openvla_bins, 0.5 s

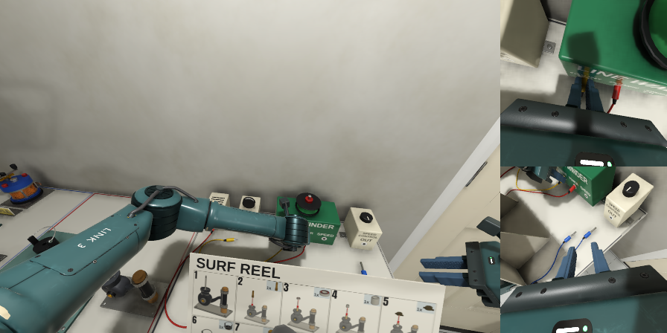R 398 232 428, -49 39 78, 65 -43 63, 28. L 116 232 637, 6 39 92, 99 8 -10, 10. Base. Camera 590, 0 -83 -56

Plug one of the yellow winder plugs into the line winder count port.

128 128 128 128 128 128 66 128 129 127 129 129 128 71 128 128 128
